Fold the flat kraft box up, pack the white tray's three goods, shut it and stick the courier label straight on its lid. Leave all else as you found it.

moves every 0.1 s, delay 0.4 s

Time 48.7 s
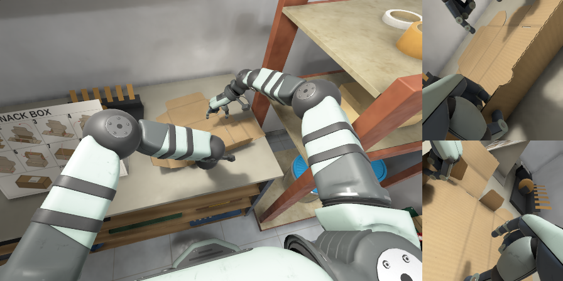C555 R511642380500600500400500499047t513499604i513580606m505537563r491533555e559566321 L496657338499600501530501405000t515470590i516458591m505463556r491466551e459563296 E487555

L486501490499512500500
L486501490500512500500
L486501490500512500500
L486501490499512500500
L486501491499512500500
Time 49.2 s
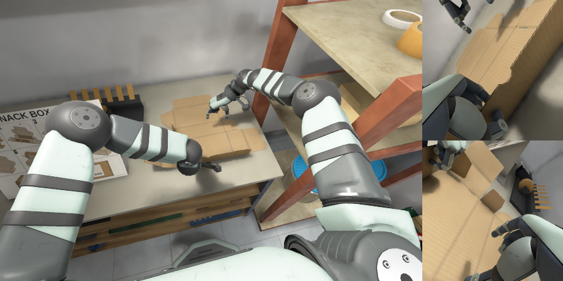C555 R511642380500600500400500499047t513499604i513580606m505537563r491533555e559566321 L489657333500600500506500400000t515470590i516458591m505462553r491465548e447558296 E487555

L487501491500513500500
L486501490500513500500
L486501490499512500500
L486501490499512500500
L487501490500512500500
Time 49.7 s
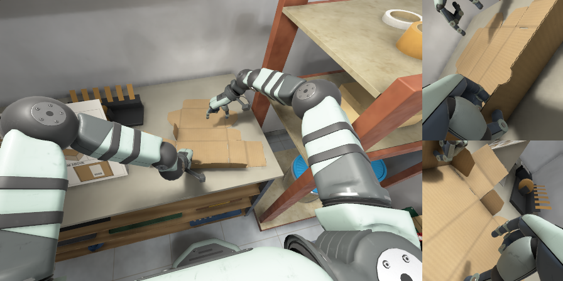C555 R511642380500600500400500499047t513499604i513580606m505537563r491533555e559566321 L483657329500600500487500401000t515470590i516458591m505462552r491464547e436554294 E487555

L489501492500510500500
L493501495500506500500
hold
hold
L499501498t501492496i502509494r500499500
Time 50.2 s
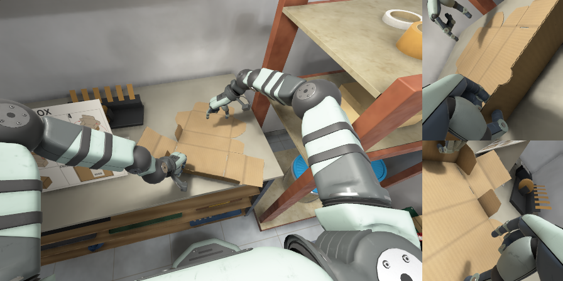C555 R511642380500600500400500499047t513499604i513580606m505537563r491533555e559566321 L475657324500600500464500407000t515470590i516458591m505462552r491464547e425552290 E487555

L498502497t500496499i501504498r500499500
L497502496499499500500t500501500i500500501r500501500
L497502496i500499500r500501500e495504499
L497502496500499501500
L498501497t500500499i500499500
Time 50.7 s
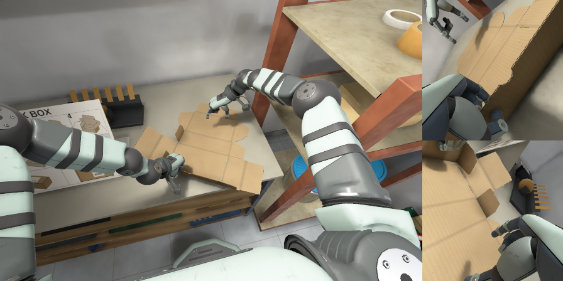C555 R511642380500600500400500499047t513499604i513580606m505537563r491533555e559566321 L474657323500600501459501409000t515470590i516458591m505462552r491464547e422551289 E487555

L498500497500499500500t500502500i499498500
L498500497t500506500i499492500m500501502r500500502
L498500496500499500500t499511501i498485499m500501506r500501504
L498500496500499500500t498512501i498485500m500501506r500501505
L498500497t498511501i498487500m500501506r500501505
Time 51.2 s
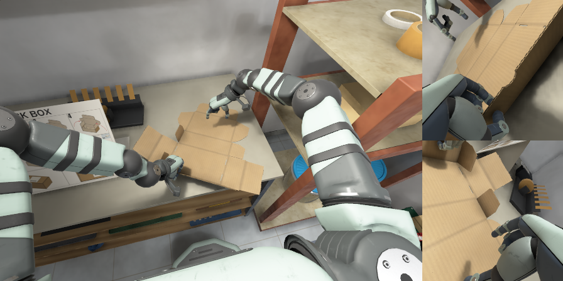C555 R511642380500600500400500499047t513499604i513580606m505537563r491533555e560566321 L473658321500600500460500408000t515472590i516457591m505462552r491465547e421552288 E487555

L498498496500499500500t498510501i498489500m500500505r500501504
L498487492t499511505i499490501
L497475490t499509506i499491503r500500502
L497470490t500505504
L496470494500502500500t500502500
